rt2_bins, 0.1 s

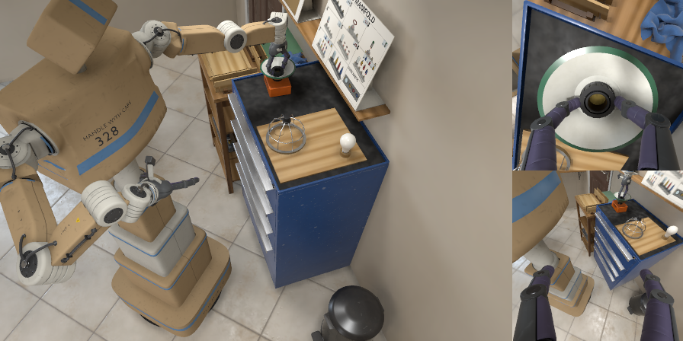R 316 -72 341, -24 73 -64, 94 34 4, 126, tips 0 -74 146, 0 74 147. L 239 758 105, -1 0 -100, 38 92 0, 48, tips 0 32 146, 0 -32 146. Base. Camera 862 -518 1227, -31 52 -79, 88 48 -3

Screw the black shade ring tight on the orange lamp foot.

0 128 128 128 128 128 128 0 128 128 128 128 128 128 128 128 128 128 128 86 189 128 129 129 128 126 130 128 128 128
